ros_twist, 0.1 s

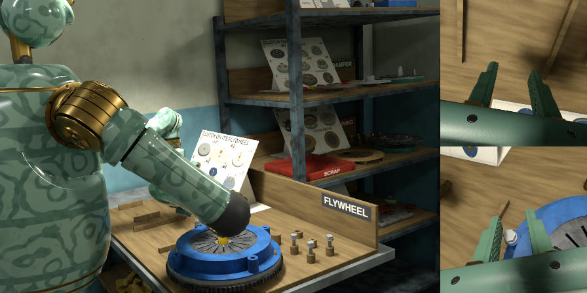R 475 -47 156, 78 25 -57, 30 -95 -1, 31. L 550 153 185, -1 0 -100, 30 95 0, 40. Base. Camera -384 -945 577, 72 67 -19, 67 -74 -7

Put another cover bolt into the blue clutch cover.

right_twist: {linear: {x: 0.094, y: -0.147, z: 0.154}, angular: {x: 0.00, y: -0.01, z: -0.30}}
right_gripper: {position: 0.031}
left_twist: {linear: {x: 0.000, y: 0.000, z: 0.000}, angular: {x: 0.00, y: 0.00, z: 0.00}}
left_gripper: {position: 0.040}
cmd_vel: {linear: {x: 0.000, y: 0.000}, angular: {z: 0.00}}
